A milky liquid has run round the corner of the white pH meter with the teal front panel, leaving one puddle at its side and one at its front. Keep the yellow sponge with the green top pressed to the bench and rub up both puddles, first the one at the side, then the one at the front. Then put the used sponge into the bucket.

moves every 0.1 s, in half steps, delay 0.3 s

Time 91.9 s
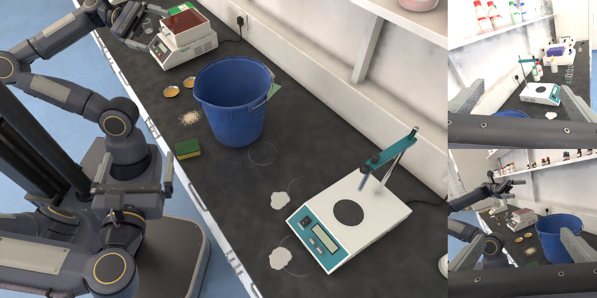C552 R445615339497507600599511502110e372592291 L442612443586507449450534420110e326623433

hold
L500502500
L504508499505500504500
L511520499512500508500e514476483
L515536498519500512500e525460472
L520550498524500516500e537448463
L523566501531504522500e550438459
L521580507533506527500e565432459
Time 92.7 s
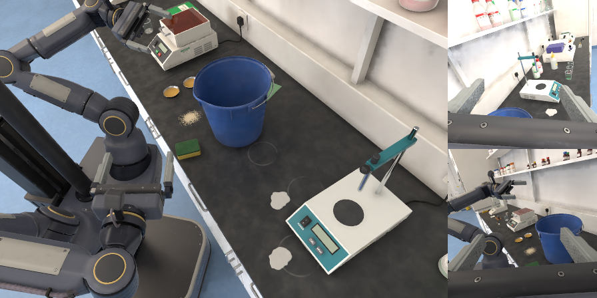C552 R445615339497507600599511502110e372593291 L443614443586511450449535421110e327621432

L515594511534510532500e580426460
L504598514530514532500e591426463
L495604517525518535500e603430471
L483602520518520537500e610438484
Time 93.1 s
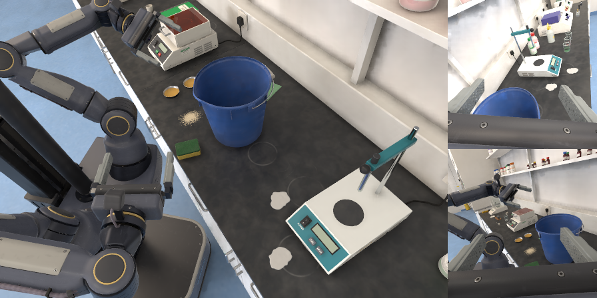C552 R445616339497507600599511502110e372593291 L447627443581534453442543431110e337609424

L471598518512522535500e613446495
L461590517505522531500e611456507
L456578514498522527500e603468519
L453568510493520523500e596478530
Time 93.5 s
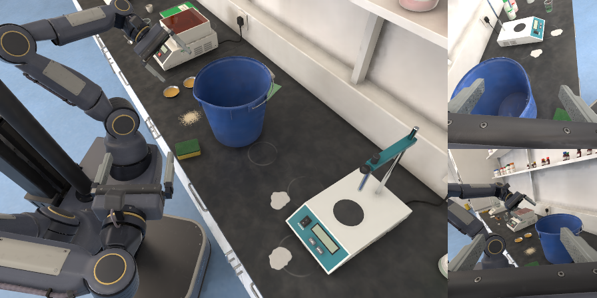C552 R445616339497507600599511502110e372593291 L447648446564560452425538446110e357595419

L454556507488518517500e581486536
L457542503488514513500e566494537
L463530503487510508500e551498532
L470520501490508505500e537500528
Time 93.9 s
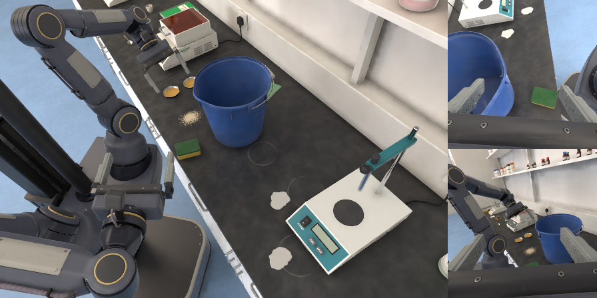C552 R446616339497507600599511502110e372592291 L438665449543571444411521459110e379587422

L479514500492506504500e524500522
L488506498e511500512
Le503502503
L498500499500500500500
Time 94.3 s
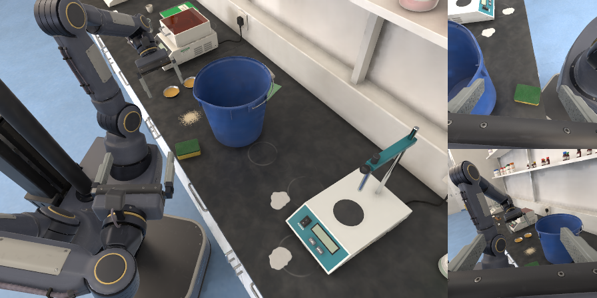C552 R446616339497507600599511502110e372593291 L431672450534567434407512465110e390586429

hold
hold
L501514498499502502500
L502532494501502503500
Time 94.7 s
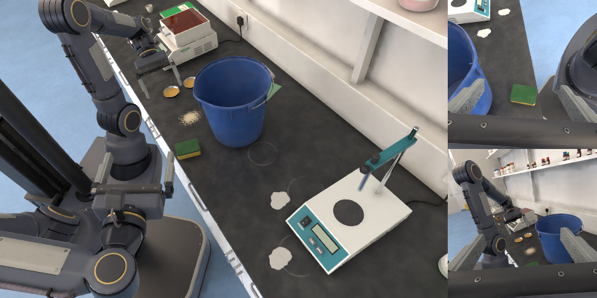C552 R446616339497507600599511502110e372592290 L429673450532567433406511466110e392586430

L507558492503504505500
L508580488505506506500
L510596486506506508500
L511602485506508508500
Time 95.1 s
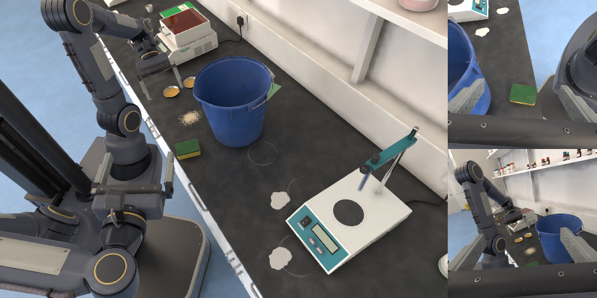C552 R446616339497507600599511502110e372592290 L430676449531567432406510467110e393586432

L511602485506508508500
L511602485506508508500
L511600485508506509500
L510590486506506506500
